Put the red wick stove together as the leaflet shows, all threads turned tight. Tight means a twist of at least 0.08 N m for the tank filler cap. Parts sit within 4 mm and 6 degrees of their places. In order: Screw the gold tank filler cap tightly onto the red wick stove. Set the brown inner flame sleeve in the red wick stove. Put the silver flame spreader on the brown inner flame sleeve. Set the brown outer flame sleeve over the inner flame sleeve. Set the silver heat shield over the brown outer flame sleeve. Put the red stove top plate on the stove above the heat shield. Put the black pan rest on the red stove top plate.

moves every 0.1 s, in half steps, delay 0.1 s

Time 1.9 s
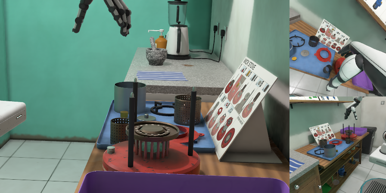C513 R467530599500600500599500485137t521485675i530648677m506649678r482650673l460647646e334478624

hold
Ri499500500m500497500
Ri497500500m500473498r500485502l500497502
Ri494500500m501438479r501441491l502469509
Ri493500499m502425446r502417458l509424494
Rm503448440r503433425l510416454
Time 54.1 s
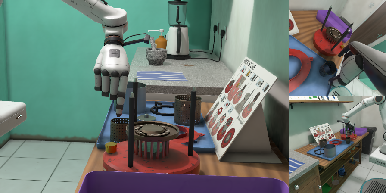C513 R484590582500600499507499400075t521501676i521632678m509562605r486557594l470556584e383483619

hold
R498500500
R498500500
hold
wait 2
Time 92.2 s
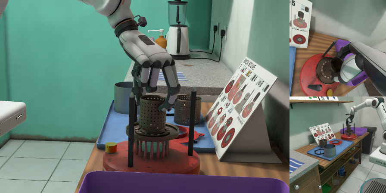C513 R510572528500600499578499438066t522522677i534609678m509608678r485561580l469559572e392492596

R498510500
R498510500
R498510500
R498508502
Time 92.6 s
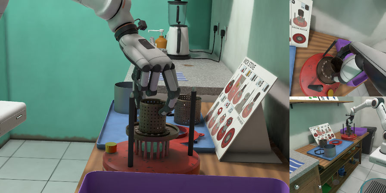C513 R510575528500600499578499438066t522522677i534609678m509608678r485561580l469559572e392492596

R498508502
R498506500
R498498500
hold
hold
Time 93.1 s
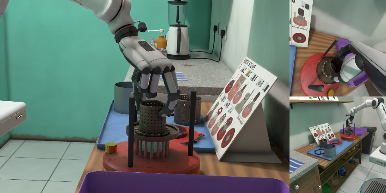C513 R510576528500600499578499438066t521522677i534609678m509608678r485561580l469559572e392492596

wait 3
Rt502523496i499488498
Rt501511499i499494499m500495499
R498496500t500499500i499500500m500500501
Ri500501500m500501500
Rt500499500i500502500m500502500
Rt500499500i500502500m500502499
R498494502t500497500i500503500m500503500
R498482502t500492500i500508500m500509500r500500504l500500503
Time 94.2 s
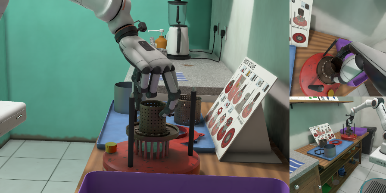C513 R510575528500600499578499438071t521519677i534611678m509611678r485561580l469559572e392492596

R498468500t500494500i500508500r500499506l500499505
R498458500r500497510l502495506
R498456500r500498506l501497507
R498464500l500500504
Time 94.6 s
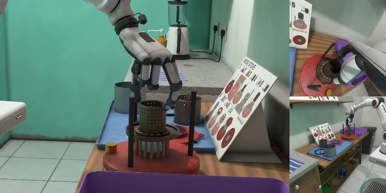C513 R510569528500600499578499438086t521513677i534620678m509620678r486558588l470556579e392491596

R498478500r500500503l500501504
R498490500r500499504
Rr500500503
Rr500499502l501499501
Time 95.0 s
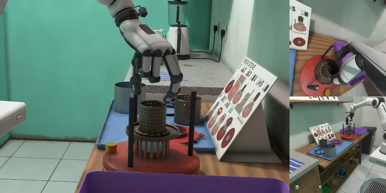C513 R510565528500600499578499438086t521512677i534620678m509620678r486558593l469556584e391491596

hold
R498494502t500503500i500497500m500497500
R498472502t500509500i500491500m500492500
R497446505t500512500i500488500m500488500
R497424517t500511500i500488500m500488500
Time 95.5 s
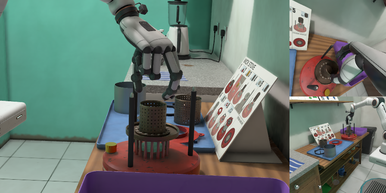C513 R510561528500600499578499438075t521518677i534613678m509614678r486557594l470555585e391491596

R496418533500498500500t500510500i500488500m500488500
R494432560500496500500t500509500i500488500m500488500
R493456587502496500500t500509500i500489500m500488500
R493488599500496502500t500510500i500495500m500495500
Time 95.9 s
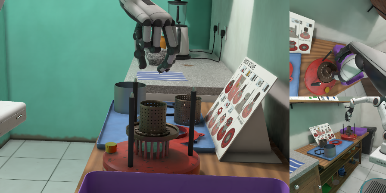C513 R510546537501600499579499439046t521531677i534597678m509598678r486557594l470555585e388488600

R494510603500494502500t500500499i500499500
R494526601t500507498i499495499m500495498r500500498l500500499
R492528601502496500500t500501500i500498500m500498500r500501500l501500500
R491530599t500502501r500500501
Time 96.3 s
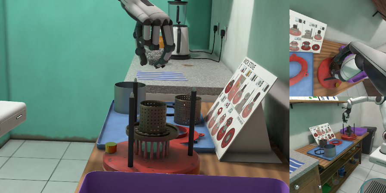C513 R509549560501600499581499441032t522538676i533591678m509591677r486557593l470555584e381484609

R491534599502496500500t500502501r500500501l500500501
R493538597502496502500t500506499i499497499m500497499r500500499l500500499
R493540597500496502500t500502500i499500500m500500499r500500499l500501500
R493540595500496500500i500501500m500501500r500500501
